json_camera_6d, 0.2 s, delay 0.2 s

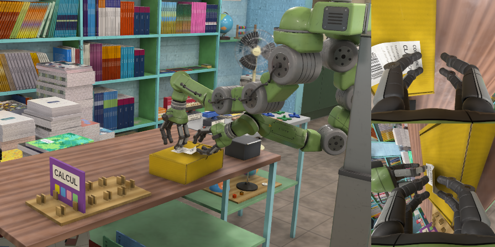R 56 82 1902, -70 35 62, 38 92 -9, 15, tips 18 -15 146, 18 16 146, -18 17 148, -18 -16 146. L -51 77 1987, -14 94 32, -78 -31 54, 37, tips 18 22 147, 18 -31 148, -18 -30 148, -18 22 147. Base. Camera 675, 4 -97 -25
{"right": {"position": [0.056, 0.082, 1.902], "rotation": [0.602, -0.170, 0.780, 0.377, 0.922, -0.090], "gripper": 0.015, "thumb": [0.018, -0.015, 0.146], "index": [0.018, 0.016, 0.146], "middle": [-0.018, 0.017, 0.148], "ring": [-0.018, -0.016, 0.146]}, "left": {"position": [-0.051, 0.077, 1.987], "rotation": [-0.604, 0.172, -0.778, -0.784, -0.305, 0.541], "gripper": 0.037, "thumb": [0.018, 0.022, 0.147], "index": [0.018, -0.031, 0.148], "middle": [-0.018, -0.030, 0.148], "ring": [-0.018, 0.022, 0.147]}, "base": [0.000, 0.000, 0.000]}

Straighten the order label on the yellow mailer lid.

{"right": {"position": [0.058, 0.082, 1.899], "rotation": [0.594, -0.168, 0.787, 0.383, 0.919, -0.094], "gripper": 0.015, "thumb": [0.018, -0.015, 0.146], "index": [0.018, 0.016, 0.146], "middle": [-0.018, 0.015, 0.146], "ring": [-0.018, -0.016, 0.146]}, "left": {"position": [-0.054, 0.091, 1.989], "rotation": [-0.604, 0.169, -0.779, -0.781, -0.320, 0.536], "gripper": 0.027, "thumb": [0.018, 0.022, 0.147], "index": [0.018, -0.020, 0.147], "middle": [-0.018, -0.021, 0.147], "ring": [-0.018, 0.022, 0.146]}, "base": [0.000, 0.000, 0.000]}
